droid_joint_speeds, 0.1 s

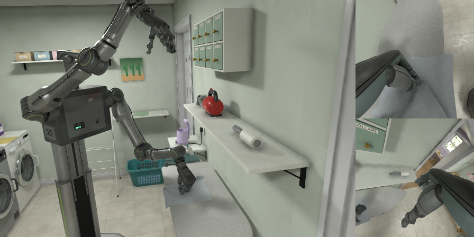R joints 122 7 34 13 -114 27, 709 42 1733, 0 0 -100, 100 0 0, 114, tips 18 -13 147, 25 124 148, 5 125 149, -15 125 145, -33 123 122. L joints 24 7 86 10 -90 -4, 639 249 906, -30 6 -95, -93 18 31, 0, tips 18 -43 149, 20 -59 149, 7 -53 78, -12 -50 68, -26 -49 62. Torso joints 932. Camera 1395 -790 1710, -57 78 -26, 81 58 -5

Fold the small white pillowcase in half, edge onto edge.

[0.00, 0.00, 0.01, 0.00, 0.00, 0.00, 0.00, 0.000, 0.000, 0.000, 0.000, 0.000, 0.000, 0.000, 0.000, 0.000, 0.000, 0.000, 0.000, 0.000, 0.000, 0.000, 0.00, -0.01, 0.02, -0.01, -0.02, 0.02, 0.94, -0.001, 0.030, 0.001, -0.005, -0.037, -0.004, 0.000, 0.009, 0.028, 0.001, 0.006, 0.019, 0.000, 0.000, 0.018, 0.000]
